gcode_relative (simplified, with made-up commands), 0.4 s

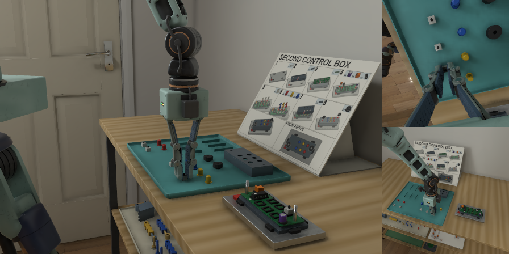R 451 154 31, 0 0 -100, 81 59 0, 11. Base. Camera 708 -655 338, -28 93 -24, 96 29 0

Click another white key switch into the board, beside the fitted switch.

G91 G1 X13.6 Y-9.1 Z22.8 A0.0 B0.0 C0.0 S0.0
